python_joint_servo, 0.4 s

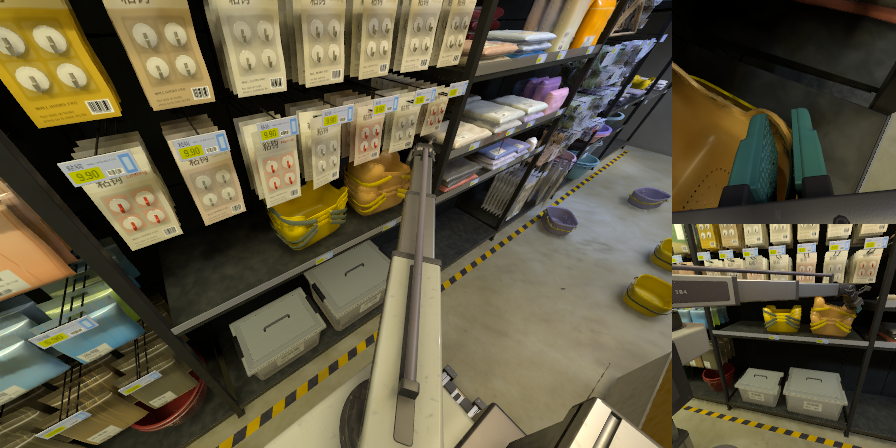R joints 51 225 227 3 -42 10, 674 -765 1132, 49 -55 -67, -83 -53 -18, 14. Torso joints 784. Base. Head -34 41. Camera 24 123 1673, 63 -43 -65, -56 -83 0
arm.servo_j([0.893, 0.225, 0.227, 0.054, -0.740, 0.167])
arm.gripper.move(0.014)
torso.move(0.784)
base.move(0.000, 0.000, 0.000)
head.move(-0.600, 0.711)

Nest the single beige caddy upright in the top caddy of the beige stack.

arm.servo_j([0.891, 0.225, 0.227, 0.036, -0.735, 0.172])
arm.gripper.move(0.041)
